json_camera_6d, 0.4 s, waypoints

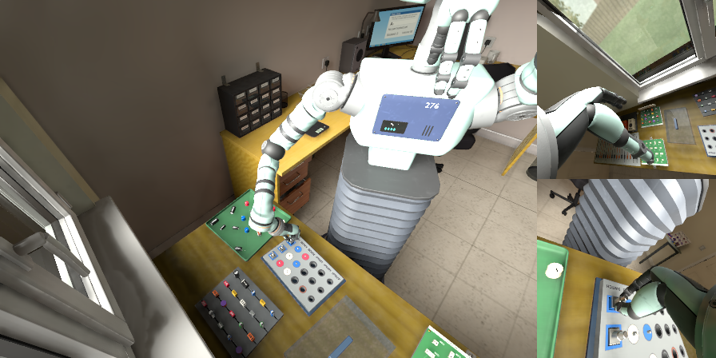R 87 231 945, 8 70 71, 99 -12 0, 1, tips 12 30 104, 13 49 105, 5 38 54. L 223 -141 321, 5 71 70, 30 -68 67, 81, tips 13 10 103, 18 -89 104, 3 -90 105. Base. Camera 875, -5 -71 -70
{"right": {"position": [0.087, 0.231, 0.945], "rotation": [-0.092, -0.706, 0.702, 0.992, -0.125, 0.004], "gripper": 0.001, "thumb": [0.012, 0.030, 0.104], "index": [0.013, 0.049, 0.105], "middle": [0.005, 0.038, 0.054]}, "left": {"position": [0.223, -0.141, 0.321], "rotation": [-0.953, -0.176, 0.248, 0.299, -0.683, 0.667], "gripper": 0.081, "thumb": [0.013, 0.010, 0.103], "index": [0.018, -0.089, 0.104], "middle": [0.003, -0.090, 0.105]}, "base": [0.000, 0.000, 0.000]}

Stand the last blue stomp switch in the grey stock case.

{"right": {"position": [0.088, 0.237, 0.951], "rotation": [-0.091, -0.706, 0.702, 0.992, -0.124, 0.005], "gripper": 0.000, "thumb": [0.013, 0.038, 0.102], "index": [0.014, 0.042, 0.103], "middle": [0.005, 0.038, 0.054]}, "left": {"position": [0.223, -0.141, 0.321], "rotation": [-0.953, -0.177, 0.247, 0.300, -0.682, 0.667], "gripper": 0.081, "thumb": [0.013, 0.010, 0.103], "index": [0.018, -0.089, 0.104], "middle": [0.003, -0.090, 0.105]}, "base": [0.000, 0.000, 0.000]}
